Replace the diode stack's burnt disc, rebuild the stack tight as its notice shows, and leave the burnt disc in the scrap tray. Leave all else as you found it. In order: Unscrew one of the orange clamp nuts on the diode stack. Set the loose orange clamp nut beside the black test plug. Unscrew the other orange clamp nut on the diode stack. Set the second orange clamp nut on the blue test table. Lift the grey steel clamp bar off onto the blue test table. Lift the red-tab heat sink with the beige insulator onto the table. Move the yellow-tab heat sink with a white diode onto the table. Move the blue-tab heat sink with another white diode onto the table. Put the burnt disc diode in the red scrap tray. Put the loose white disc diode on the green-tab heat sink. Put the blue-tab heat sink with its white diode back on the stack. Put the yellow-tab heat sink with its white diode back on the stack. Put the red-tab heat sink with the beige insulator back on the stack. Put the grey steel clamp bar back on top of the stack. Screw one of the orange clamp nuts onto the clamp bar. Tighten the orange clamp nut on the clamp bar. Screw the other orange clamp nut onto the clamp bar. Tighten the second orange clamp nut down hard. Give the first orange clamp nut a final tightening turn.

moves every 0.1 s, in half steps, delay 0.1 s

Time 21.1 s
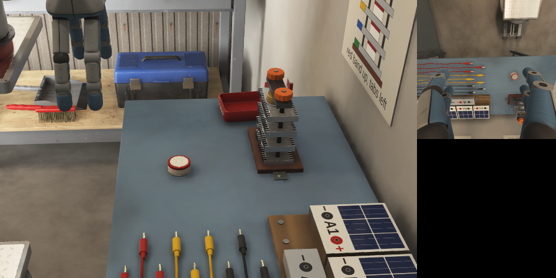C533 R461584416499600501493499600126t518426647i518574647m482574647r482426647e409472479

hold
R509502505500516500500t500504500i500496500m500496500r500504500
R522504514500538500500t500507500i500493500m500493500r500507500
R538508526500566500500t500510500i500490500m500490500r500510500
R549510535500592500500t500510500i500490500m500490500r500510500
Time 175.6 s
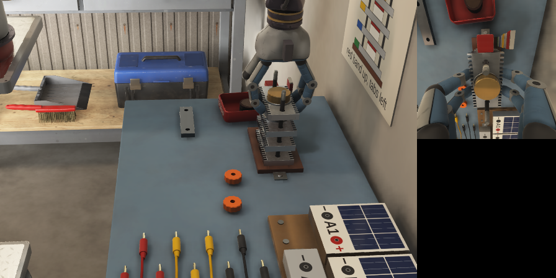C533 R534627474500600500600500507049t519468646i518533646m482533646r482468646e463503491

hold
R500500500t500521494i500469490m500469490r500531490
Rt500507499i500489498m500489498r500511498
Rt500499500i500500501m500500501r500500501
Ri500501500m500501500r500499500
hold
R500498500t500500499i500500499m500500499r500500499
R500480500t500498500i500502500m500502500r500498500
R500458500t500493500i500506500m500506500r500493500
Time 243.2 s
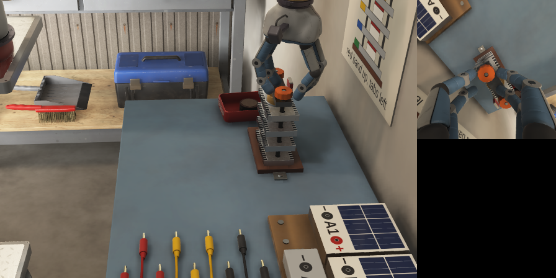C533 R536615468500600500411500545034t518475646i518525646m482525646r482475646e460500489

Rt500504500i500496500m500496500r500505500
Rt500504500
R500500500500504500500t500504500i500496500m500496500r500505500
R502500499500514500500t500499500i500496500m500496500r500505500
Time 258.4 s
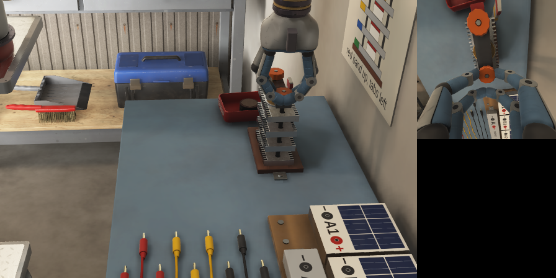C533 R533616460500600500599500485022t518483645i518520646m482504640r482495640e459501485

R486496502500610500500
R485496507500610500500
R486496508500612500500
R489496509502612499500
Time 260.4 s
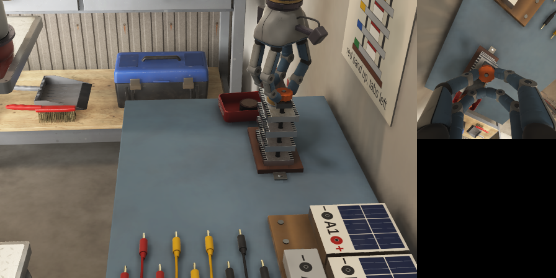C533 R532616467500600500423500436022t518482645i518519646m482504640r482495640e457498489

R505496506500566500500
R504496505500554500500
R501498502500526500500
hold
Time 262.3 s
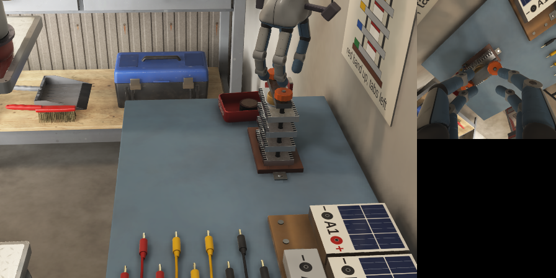C533 R533608471500600500456500410040t518472646i518528647m482526646r482475646e456495491

R506498517500384500500
R505498515500384500500
R505498515500384500500
R506500517500384500500
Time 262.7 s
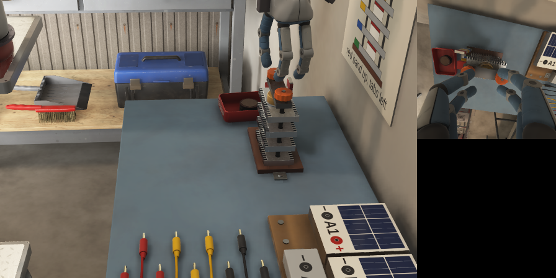C533 R534608474500600500538500407039t518472646i518528647m482527647r482472646e456495493

R505500515500384500500
R505502515500384500500
R505502515498384501500
R506504517498384501500
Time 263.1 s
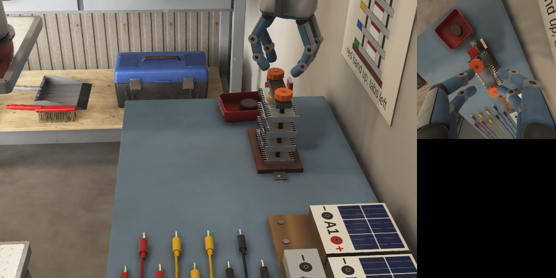C533 R535608477500600500594500466039t518472646i518528647m482528647r482472646e456495495

R506504517500384500500
R505504515500384500500
R504506514500384500500
R504508514498386501500
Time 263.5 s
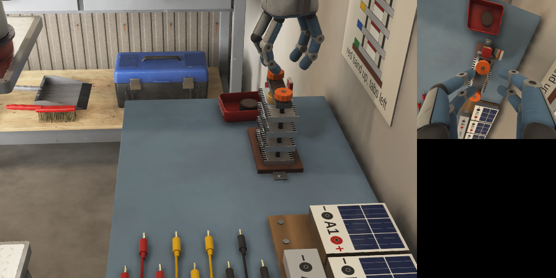C533 R537608481500600500588500547039t518472646i518528647m482528647r482472646e457496496

R505514511498396501500
R503520507500412500500
R501526502500448500500
R500528500500480500500
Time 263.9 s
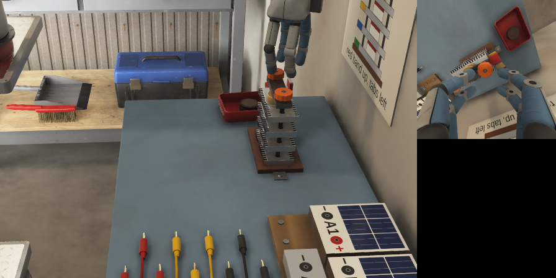C533 R537611483500600500534500594039t518472646i518528647m482528647r482472646e459497497

R500518500
R500508500
hold
hold
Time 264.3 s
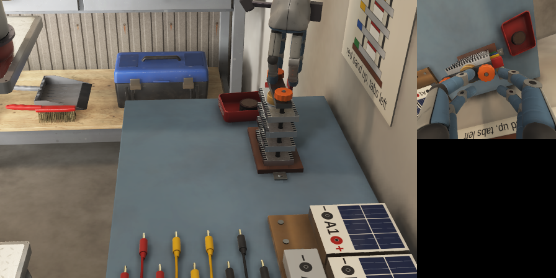C533 R537615483500600500525500597039t518472646i518528647m482528647r482472646e460499497

R498500495500540500500t500501500i500498500m500498500r500501500
R497498488500574500500t500505500i500494500m500494500r500505500
R498498490500560500500t500508500i500491500m500491500r500508500
R498500496500524500500t500510500i500489500m500489500r500511500
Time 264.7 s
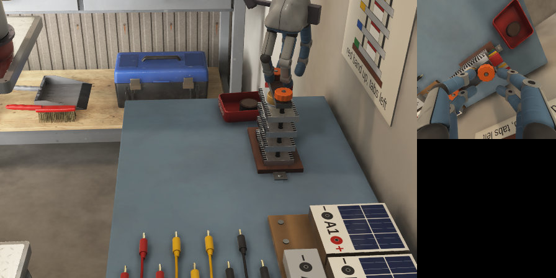C533 R537615482500600500554500584033t518475646i518525647m482524647r482475646e460499496

Rt500510500i500494500m500494500r500511500
R500500500t500499500i500499499m500494500r500505500
R500500500500500500500t500501499i500496499m500498500
R500502500500504500500t500516493i500475489m500479490r500519491
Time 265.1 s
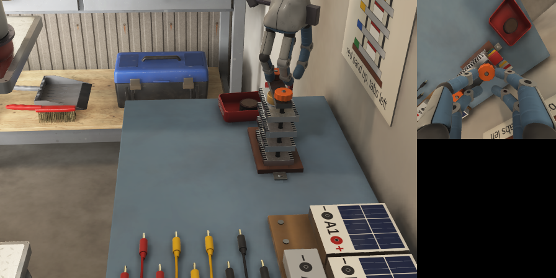C533 R537615481500600500558500581026t518479647i518522648m482516647r482485647e460499496

R499500498500518500500t500531484i500457476m500463476r500536477
R496500495500536500500t500541474i500446459m500455462r500545463
R492500493500568500500t501540475i500448461m500463469r500537469
R488498492502598499500t501539476m500464471r500537471
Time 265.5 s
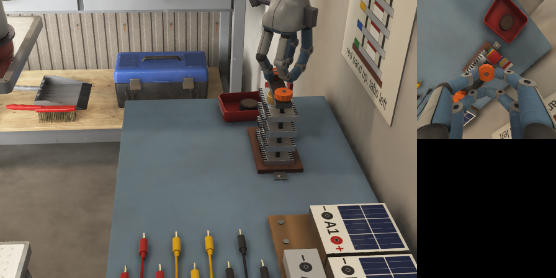C533 R536615481500600500572500569022t517481646i518519646m482504641r482495641e460499496

R484498494502614499500
R483498497500618500500i500447461m500464471
R483498501500618500500
R484498503500618500500
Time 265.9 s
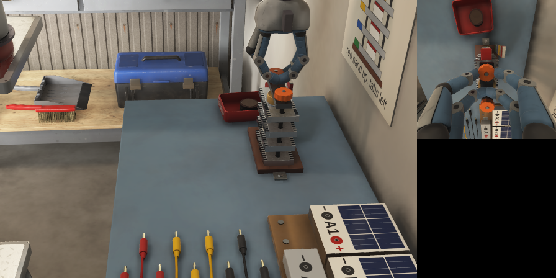C533 R533615480500600500600500496021t518481646i518519646m482504641r482495641e458497495

R485498507502618499500
R487498510502618499500
R489498514502618499500
R492498517500618500500
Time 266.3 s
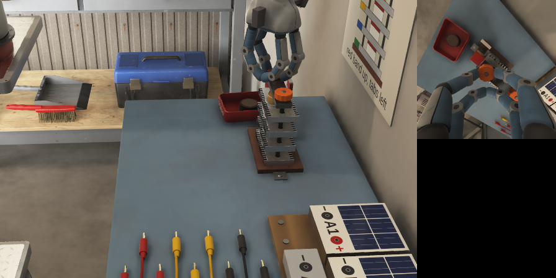C533 R530615481500600500564500423021t518481646i518519646m482504641r482495641e456495496

R497498517500618500500
R499498516500612500500
R501498511502572499500
R502498504500530500500
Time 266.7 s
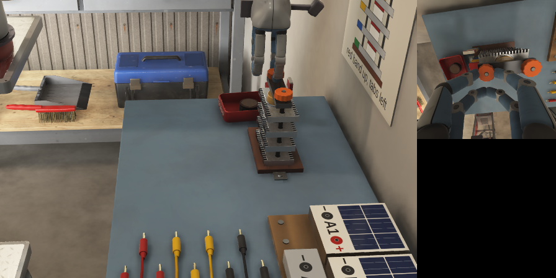C533 R529615485499600500490500400022t518482646i518519646m482504641r482495641e455494498

hold
hold
R502498505501538497500
R504498509501570497500
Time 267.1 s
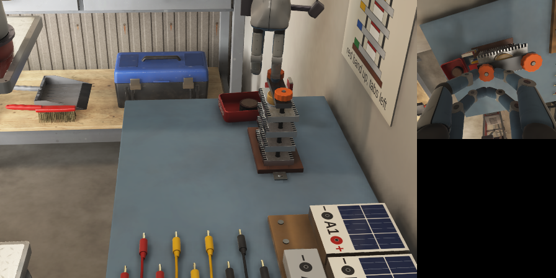C533 R529615485499600500483500401022t518481646i518519646m482504641r482495641e456494498

R503498507500556500500
R502498504500524500500
hold
hold
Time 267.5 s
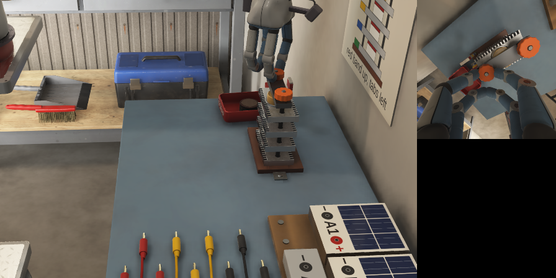C533 R529615486500600500453500412022t518481646i518519646m482504641r482495641e456494499

hold
hold
R502496499
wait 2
R504496505500538500500
R508496507500570500500
R507496506499558498500
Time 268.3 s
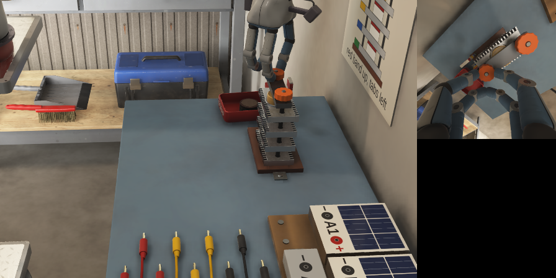C533 R530615487499600500440499420022t517481646i518520647m482504641r482495641e456494499

R502496504
hold
Rt503537477i499448461m500464472r500536472
Rt502529485i499457474m500472481r500529481
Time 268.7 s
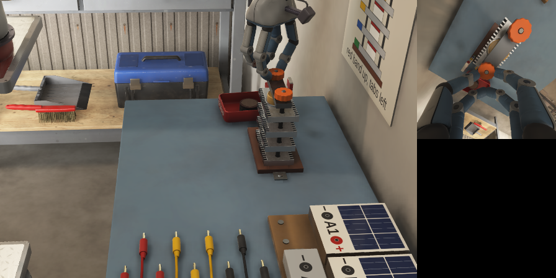C533 R529615488499600500427499432021t517482646i518519647m482504641r482495641e456494500

Rt500511496i500483494m500489495r500511495
Rt499500500i500500501m500499500r500501500
Rt500499500i500501500m500500499r500500499
Rm500500499r500500499
Rt501500499i500500499m500500499r500500499
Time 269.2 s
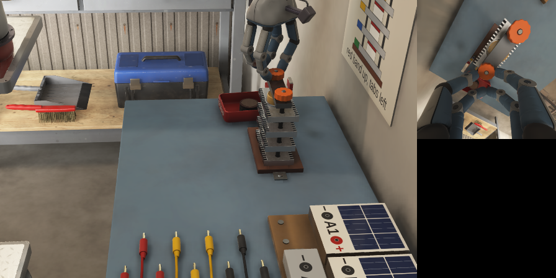C533 R530615488500600500426500432026t516479647i518522648m482506642r482493643e456494499

R501500497500500500500t501499499i500501499m500502500r500498500
Rt501495499i500504499m500510502r500490502
R500498500t501490500i500508499m500518504r500483504
R498480501t501487501i500510500m500521504r500479504
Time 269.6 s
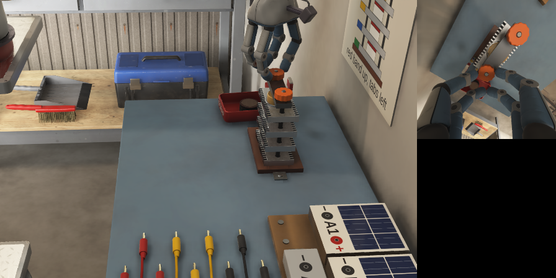C533 R530615487500600500426500433031t517477646i518524647m482509642r482490643e456494499

R498456501t501488501i500510500m500520503r500480503
R494430501t501489500i500510500m500517501r500483501
R487412500t501489500i500511500m500515501r500485500
R466408498t500489500i500512500m500514500r500487500
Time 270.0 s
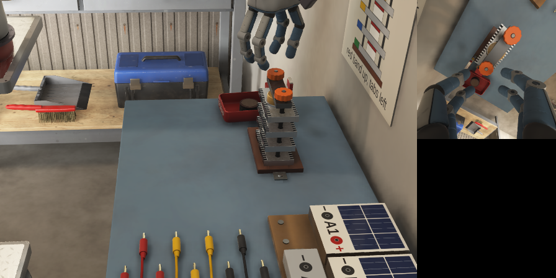C533 R530606487500600500426500433057t518462647i518535647m482532646r482467647e452490500

R447414495t500492500i500510500m500511500r500489500
R432428496t500496500
R426444496t500499500
R438460495t500501500
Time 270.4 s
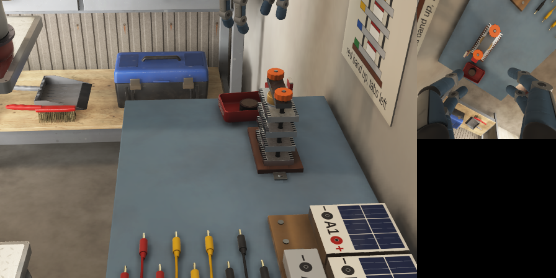C533 R520589487500600499426500432079t518451647i518547647m482546647r482453647e438480501

R457472498
R479488498
R491496500
hold
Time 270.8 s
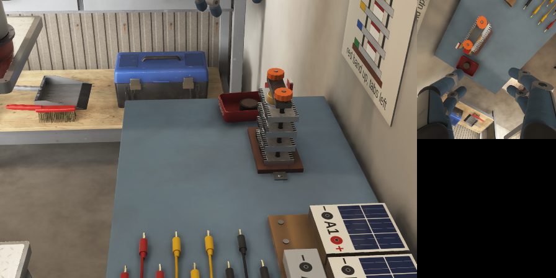C533 R510582486500600500426500433080t518452647i518548647m482547647r482452647e428474502

hold
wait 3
R503502501
hold
R500502500
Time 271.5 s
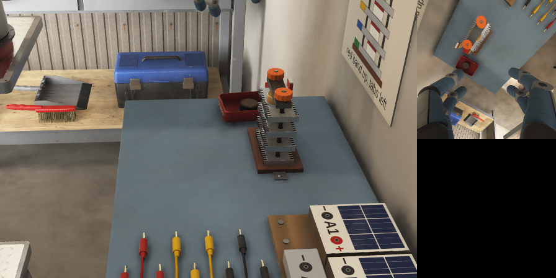C533 R510582486500600500426500433080t518452647i518548647m482547647r482452647e428475502

hold
hold
hold
hold
